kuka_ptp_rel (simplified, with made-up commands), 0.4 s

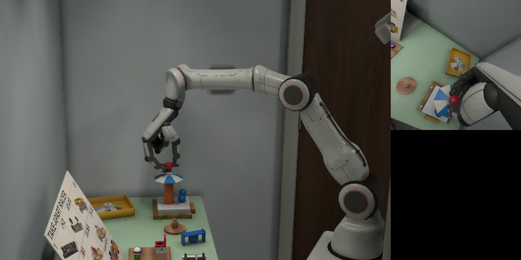R joints 4 29 66 -15 84 -54, 701 -2 932, -33 -13 -94, 85 40 -35, 21, tips 21 47 176, 34 89 177, 8 90 177, -14 58 82, -30 58 74. Torso joints 345. Camera -198 1708 1581, 41 -87 -26, -90 -43 1

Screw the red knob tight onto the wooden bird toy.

PTP_REL {A1 -1.54, A2 -2.76, A3 4.12, A4 -8.94, A5 -3.48, A6 38.49}
GRIP(6.4)
SET_ring({ring_x -0.5, ring_y 0.9, ring_z -1.0})
SET_little({little_x -0.7, little_y 0.8, little_z -1.0})
